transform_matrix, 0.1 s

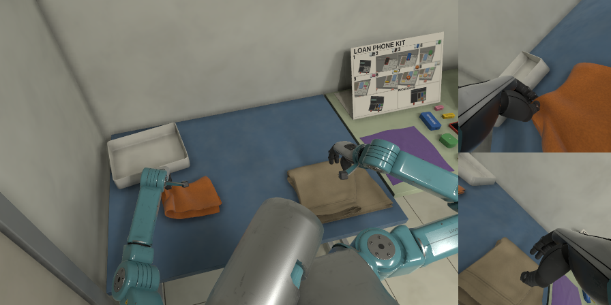R 369 -430 993, 8 -3 -100, 94 -32 9, 41, tips 15 18 124, 22 75 126, 4 75 125. L 701 24 850, 0 0 -100, -95 33 0, 1, tips 20 -57 116, 22 -77 129, 4 -70 126. Base. Camera -5 146 1781, 59 -32 -75, -53 -85 -6
right matrix: 0.326 0.942 0.081 0.369 0.945 -0.324 -0.031 -0.430 -0.003 0.087 -0.996 0.993; gripper: 0.041; thumb: 0.015 0.018 0.124; index: 0.022 0.075 0.126; middle: 0.004 0.075 0.125
left matrix: -0.326 -0.945 -0.004 0.701 -0.945 0.326 -0.002 0.024 0.003 0.004 -1.000 0.850; gripper: 0.001; thumb: 0.020 -0.057 0.116; index: 0.022 -0.077 0.129; middle: 0.004 -0.070 0.126
base: 0.000 0.000 0.000

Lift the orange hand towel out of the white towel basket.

right matrix: 0.326 0.942 0.081 0.369 0.945 -0.324 -0.031 -0.430 -0.002 0.087 -0.996 0.993; thumb: 0.016 0.019 0.124
left matrix: -0.326 -0.945 -0.002 0.704 -0.945 0.326 -0.002 0.024 0.002 0.001 -1.000 0.847; gripper: 0.000; thumb: 0.020 -0.061 0.113; index: 0.022 -0.073 0.129; middle: 0.004 -0.066 0.125
